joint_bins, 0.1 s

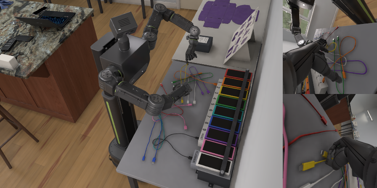R joints 79 1 -108 86 123 -50 -111, 321 170 11, 8 41 -91, -98 20 0, 0, tips 15 33 90, 17 42 91, 6 36 57, -8 34 51, -18 34 46. L joints 72 116 -91 118 133 -64 -121, 278 417 110, 34 -5 -94, 15 99 0, 61, tips 13 11 103, 13 -89 104, 5 -37 63, -8 -34 55, -18 -33 49. Torso joints 742. Base. Camera 984 -962 1370, -47 52 -71, 81 57 -11

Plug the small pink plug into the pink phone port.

127 129 128 128 128 128 127 0 128 128 128 128 128 128 128 128 128 128 128 128 128 128 128 128 128 128 128 128 128 128 195 128 128 128 128 128 128 128 128 128 128 128 128 128 128 128 128 128 128 128
